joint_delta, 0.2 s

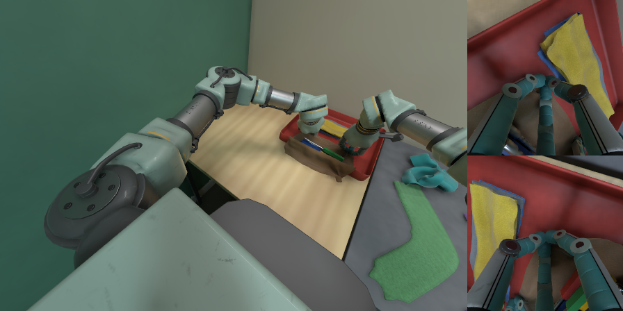R joints 92 4 -102 55 -128 86 44, 695 -42 21, 36 -9 -93, -90 21 -37, 1, tips 0 -7 148, 8 3 148, -9 4 148. L joints 90 25 -102 82 -145 71 52, 706 130 22, 62 0 -78, 78 -1 62, 0, tips 0 7 150, 8 -3 149, -7 -3 149. Torso joints 251. Base. Camera 84 50 482, 49 41 -77, 64 -77 0

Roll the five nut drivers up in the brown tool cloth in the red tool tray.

R498499500496501498498503t500517491i482491488m520490488 L498499500496502498499506t500482490i480510488m521510487 B500500500
